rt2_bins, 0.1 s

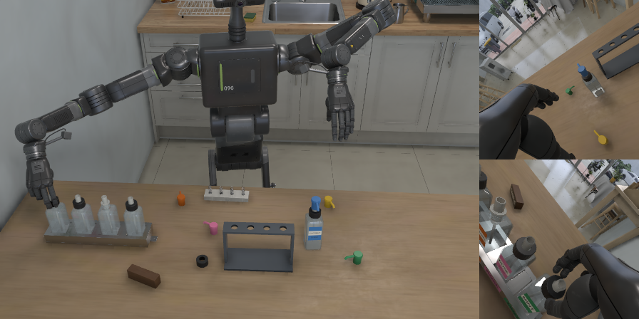R 491 -627 1028, 0 1 -100, 97 26 0, 41, tips 15 19 124, 24 74 125, 6 75 125, -10 40 66, -22 40 58. L 407 275 1187, 0 0 -100, -100 0 0, 96, tips 15 12 123, 21 -106 124, 4 -106 125, -13 -107 122, -28 -104 102. Base. Camera 1732 -91 2014, -82 4 -57, 6 100 -2

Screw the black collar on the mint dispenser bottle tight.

0 128 128 128 128 128 128 147 128 128 128 128 128 128 128 128 128 128 128 128 128 128 128 128 128 128 128 128 128 0 128 128 128 128 128 128 128 128 128 128 128 128 128 128 128 128 128 128
